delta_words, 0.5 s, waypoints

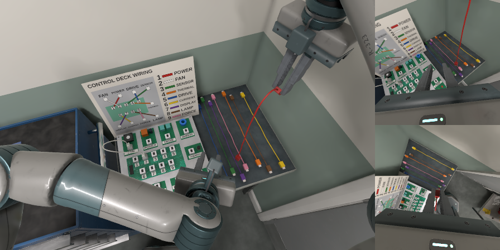R 208 366 308, -1 100 0, 57 1 -82, 15. L 40 546 194, 16 70 70, 97 0 -23, 34. Base. Camera 805, -4 87 49, 100 5 0

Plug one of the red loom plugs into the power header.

R left 51 up 24 near 14 tipnear 4 cw 23 tipleft 7 close 14 L right 1 tipaway 0 B500500500
